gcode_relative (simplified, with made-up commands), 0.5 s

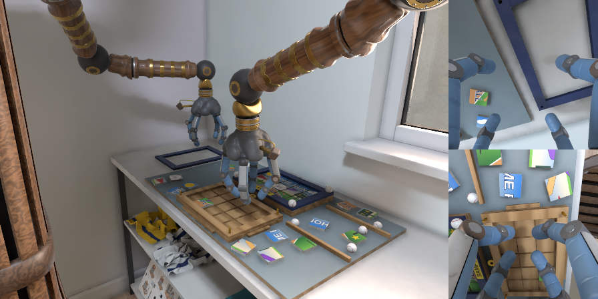R 458 -114 116, 7 0 -100, -63 78 -4, 43, tips 0 -31 179, 32 0 178, 0 31 179, -31 0 179. L 652 409 112, 0 0 -100, -40 92 0, 128, tips 0 77 178, 68 0 179, 0 -71 179, -69 0 179. Base. Camera -50 -713 488, 55 78 -31, 82 -58 0

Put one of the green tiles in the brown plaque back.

T1 G91 G1 X33.0 Y-114.5 Z-21.5 A3.7 B-1.3 C-35.8 S42.9
T2 G91 G1 X17.1 Y-105.4 Z-15.9 A-0.2 B-0.1 C25.2 S88.1
T2 M100 (thumb) 0.0 -17.6 0.1
T2 M100 (index) -17.2 0.0 0.1
T2 M100 (middle) 0.0 17.3 0.1
T2 M100 (ring) 17.4 0.0 0.1
